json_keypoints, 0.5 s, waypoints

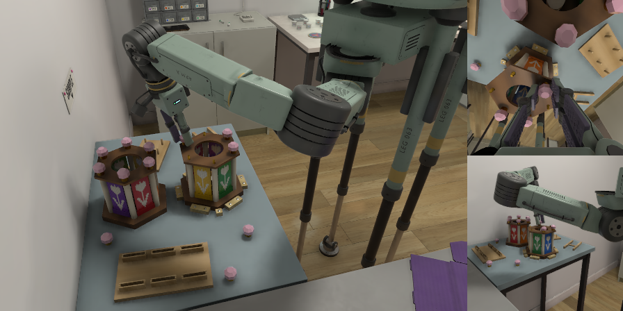R 584 -203 160, -24 2 -97, -6 -100 -1, 24. Base. Camera 959 420 617, -53 -61 -59, -76 66 -1
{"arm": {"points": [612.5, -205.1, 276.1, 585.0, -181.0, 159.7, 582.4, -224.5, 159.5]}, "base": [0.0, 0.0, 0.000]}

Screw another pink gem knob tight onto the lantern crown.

{"arm": {"points": [591.0, -232.5, 275.1, 592.1, -202.4, 158.5, 572.9, -208.2, 158.6]}, "base": [-0.4, 0.1, 0.000]}
